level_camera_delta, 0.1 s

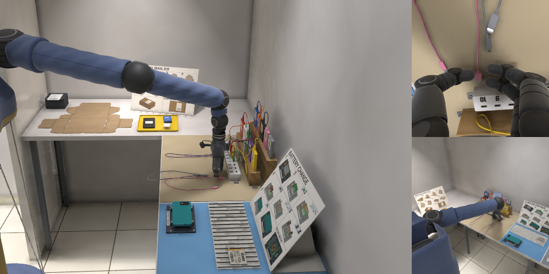R 78 981 1749, -1 100 -1, 9 1 100, 21, tips 0 -22 158, 15 21 160, -15 21 160. Base. Camera 1012, 1 42 91, 100 -3 0

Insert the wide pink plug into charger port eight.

R500503500500499500501t500500500i500500500m500500500 B500500500
